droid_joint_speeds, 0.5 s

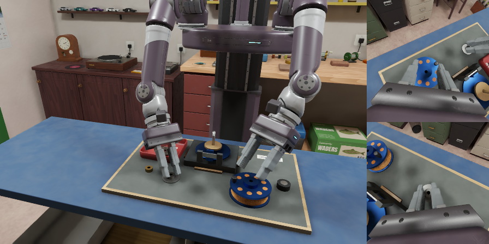R joints -1 77 20 57 102 25 43, 629 -91 33, 48 42 -77, 66 -75 0, 20. L joints 1 57 45 43 87 25 60, 635 109 89, 50 -41 -76, -63 -78 0, 48. Torso joints 886. Base. Camera 1166 93 441, -87 -25 -42, -28 96 1

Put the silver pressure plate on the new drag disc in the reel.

[-0.01, -0.25, 0.09, 0.18, 0.03, 0.01, -0.04, 0.83, 0.00, -0.01, 0.01, 0.00, 0.00, 0.00, -0.01, 0.49, 0.000, 0.000, 0.000, 0.000]
